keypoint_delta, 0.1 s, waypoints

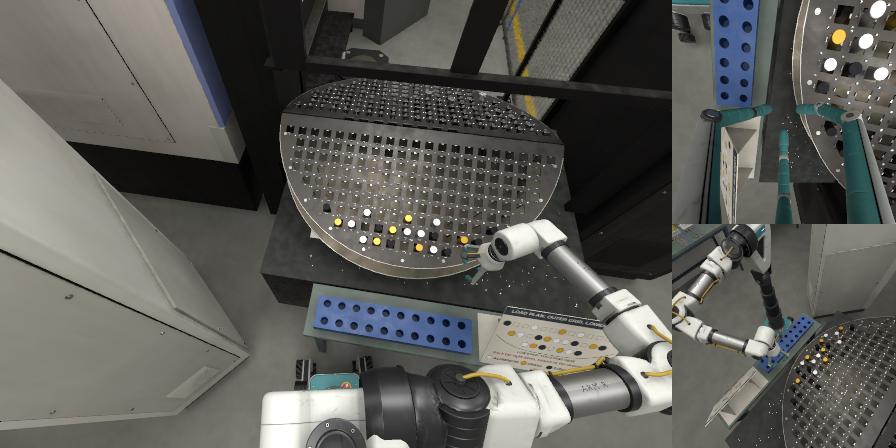R 445 1024 386, 1 99 13, 49 -12 86, 43, tips 0 -28 199, 24 14 200, -24 14 199. Base. Camera 1363, -1 88 48, 100 1 0

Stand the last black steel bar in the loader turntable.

R511480474498497473496507486t500500500i500500500m499501500 B500500500
